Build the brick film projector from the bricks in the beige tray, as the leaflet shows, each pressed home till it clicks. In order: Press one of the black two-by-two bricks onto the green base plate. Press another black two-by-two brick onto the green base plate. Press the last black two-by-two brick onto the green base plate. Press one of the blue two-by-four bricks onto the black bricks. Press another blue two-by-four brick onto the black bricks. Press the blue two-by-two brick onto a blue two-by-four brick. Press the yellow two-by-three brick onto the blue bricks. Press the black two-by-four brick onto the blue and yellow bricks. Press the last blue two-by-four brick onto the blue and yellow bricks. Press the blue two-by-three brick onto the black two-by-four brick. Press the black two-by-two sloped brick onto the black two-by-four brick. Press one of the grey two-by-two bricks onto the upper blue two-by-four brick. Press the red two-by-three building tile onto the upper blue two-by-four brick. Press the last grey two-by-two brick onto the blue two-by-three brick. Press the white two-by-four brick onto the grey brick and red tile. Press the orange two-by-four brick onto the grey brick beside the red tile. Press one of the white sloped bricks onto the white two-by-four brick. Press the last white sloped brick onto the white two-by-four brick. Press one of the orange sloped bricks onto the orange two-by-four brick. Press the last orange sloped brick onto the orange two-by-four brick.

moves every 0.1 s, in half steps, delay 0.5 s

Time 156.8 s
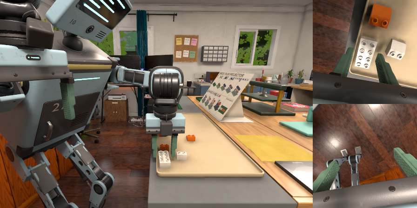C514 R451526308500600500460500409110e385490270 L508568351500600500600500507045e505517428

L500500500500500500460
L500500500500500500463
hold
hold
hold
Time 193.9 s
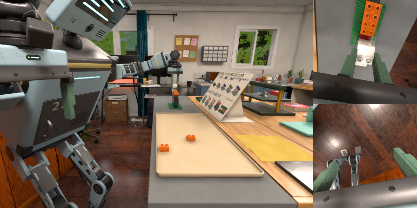C514 R450526308500600500460501409110e385489270 L536534537501600501400501498030e463504544

L502518497
L501520498
L500518500
L502514501
L500512500
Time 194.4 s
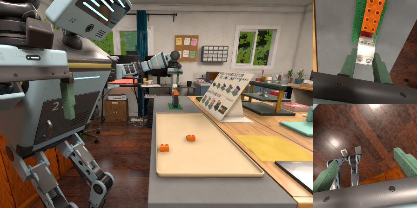C514 R450526308500600500460500409110e385489270 L536534537501600501400501498030e463504544

L500510500
L500508500
hold
hold
L500512503
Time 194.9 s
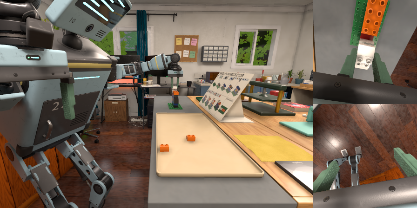C514 R450526308500600500460500409110e385489270 L537540537501600501400501499030e462505544

L500520503
L502524504
L502524504
L501526506
hold
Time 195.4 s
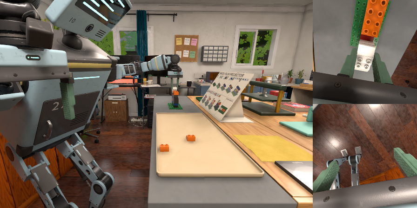C514 R450526308500600500460501409110e385489270 L537541537502600501400502499030e461504544

hold
L500512503
L500500500500500503515
L500496500
hold
hold
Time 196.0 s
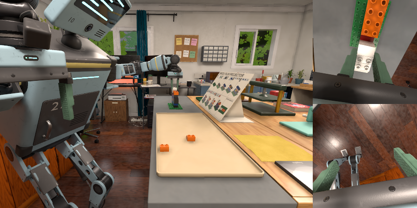C514 R450526308500600501460501409110e385489270 L537541537502600500400502499030e461504544

hold
hold
L500486500
L500470497
L501462480
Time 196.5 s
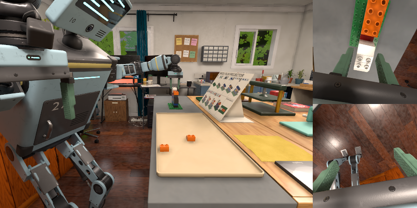C514 R450526308500600500460501409110e385489270 L537541537501600501400501499045e462504544

L501466460501502498500
L500478429500514500500
L499492405500528500500
L501502396500544500500
L499504395499558502500
L499508395499564502500
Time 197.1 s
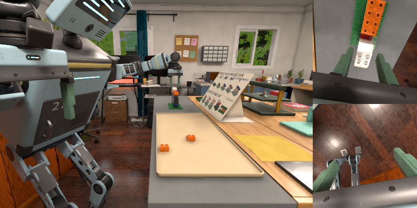C514 R450526308500600500460500409110e385489270 L537535534501600501400501499045e464504543

L501512396499564502500
L501518396499564502500
L500520398497562500500e545504472
L498522399498562499500e545502469
L500524398500564500500e550502463
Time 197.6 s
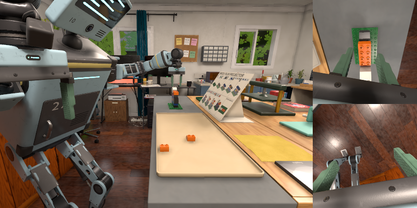C514 R450526308500600500460500409110e385489270 L537533508501600501407501536045e472505539

L500524398500564500500
L501524399499564502500
L500524400499564502500
L500524398500562500500
L500524398498562499500
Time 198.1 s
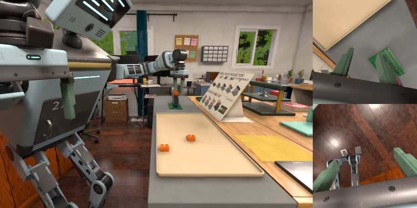C514 R450526308500600500460500409110e385489270 L537539477501600500449500586045e485506530

L500524398500564500500
L500524398500564500500e544508428
L501526399500564500500
L501524399500562500500
L500524398497564500500
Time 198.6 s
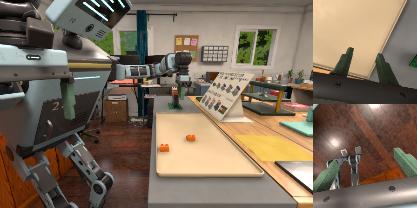C514 R450526308500600500460500409110e385489270 L537545452500600500501500600045e500510514

L501524399497564500500
L500524400500562500500
L500524400501562498500e516502408
L500524403498564499500e510500413
L501524419498564499500e504502427
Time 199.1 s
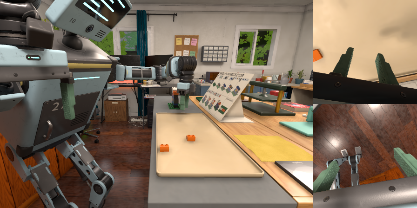C514 R450526308500600500460500409110e385489270 L537552424500600500558500582045e511513492

L500524436498562499500
L501518457498550499500
L501514473498536499500
L500508487500520500500
L500502497500506500500
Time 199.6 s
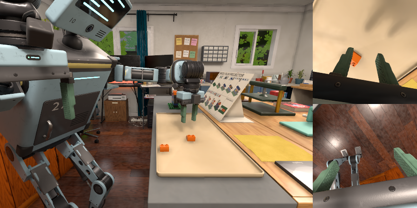C514 R450526308500600500460500409110e385489270 L537559395500600500596500528045e515514468

hold
hold
L500514500
L500528500
L500534500500498500500
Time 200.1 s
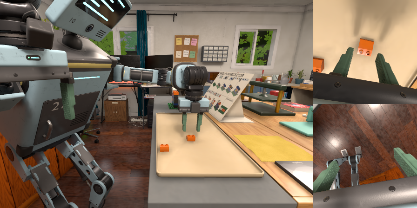C514 R450526308500600500460500409110e385489270 L537562388500600500600500500045e515515462

L500530500
L500522500
L500512500
hold
hold
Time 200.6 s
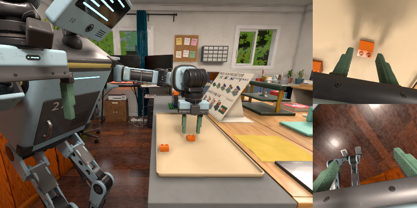C514 R450526308500600500460500409110e385489270 L537566388500600500600500500045e514518462

L500500500500498500460
L500500500500498500460
L500500500500500500462
hold
hold
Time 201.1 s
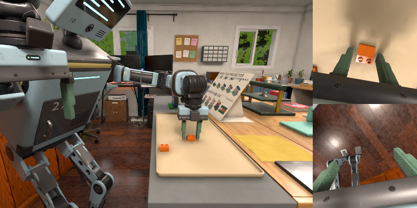C514 R450526308500600500460500409110e385489270 L537570388500600500600500501045e514519462

hold
L500486500
L499472502
L499454507
L501444518e504468518
L502448552
